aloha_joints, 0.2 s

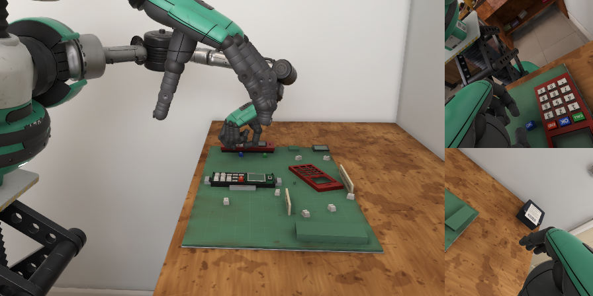R joints 6 121 34 119 102 -66 46, 497 -249 256, 0 0 -100, 100 0 0, 96, tips 15 -12 123, 21 106 124, 4 106 125, -13 107 122, -28 104 102. L joints 108 46 -102 68 117 -112 -143, 516 308 25, 1 0 -100, 98 22 1, 8, tips 17 -31 106, 18 -63 108, 6 -44 74, -10 -40 66, -22 -39 59. Torso joints 149. Base. Camera 540 -726 365, -6 95 -31, 100 7 0
[1.888, 0.800, -1.778, 1.193, 2.049, -1.957, -2.494, 0.08, 0.017, -0.031, 0.106, 0.018, -0.063, 0.108, 0.006, -0.044, 0.074, -0.010, -0.040, 0.066, -0.022, -0.039, 0.059, 0.102, 2.114, 0.589, 2.069, 1.781, -1.154, 0.808, 1.00, 0.015, -0.012, 0.123, 0.021, 0.106, 0.124, 0.004, 0.106, 0.125, -0.013, 0.107, 0.122, -0.028, 0.104, 0.102, 0.149, 0.000, 0.000, 0.000]

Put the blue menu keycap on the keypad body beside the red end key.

[1.880, 0.796, -1.781, 1.176, 2.036, -1.957, -2.507, 0.08, 0.017, -0.030, 0.106, 0.018, -0.063, 0.107, 0.006, -0.044, 0.074, -0.010, -0.040, 0.066, -0.021, -0.039, 0.059, 0.102, 2.114, 0.589, 2.069, 1.781, -1.154, 0.807, 1.00, 0.015, -0.012, 0.123, 0.021, 0.106, 0.124, 0.004, 0.106, 0.125, -0.013, 0.107, 0.122, -0.028, 0.104, 0.102, 0.149, 0.000, 0.000, 0.000]
